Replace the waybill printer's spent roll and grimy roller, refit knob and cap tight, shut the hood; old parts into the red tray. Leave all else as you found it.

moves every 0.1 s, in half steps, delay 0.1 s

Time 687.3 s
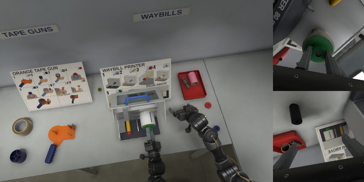C565 R559797364471571565405487472110e615787269 L514796331483500599464407494032e480781225

L501502498479500626500
L501502498480500624500e494490517
L501502498481500614500e498496506
L501502498483500596500e501500498
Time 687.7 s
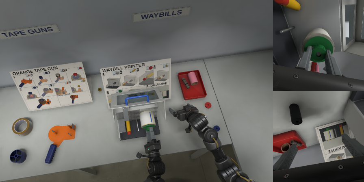C565 R559797364471571565405487472110e615787269 L514796331483500599550414508032e478777231

L501502498488500564500
L501502498496500530500
hold
L501502498499500502500
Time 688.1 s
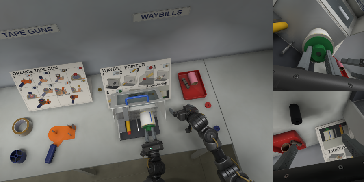C565 R559797364471571565405487472110e615787269 L514796331483500599584447514032e478777231

hold
hold
L501502498499500497513
hold
hold
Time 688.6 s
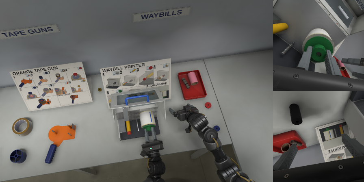C565 R559797364471571565405487472110e615787269 L514796331483500599584448515032e478777231

hold
L500498500501500496500
L500498500505500474500
L500500500508500446500
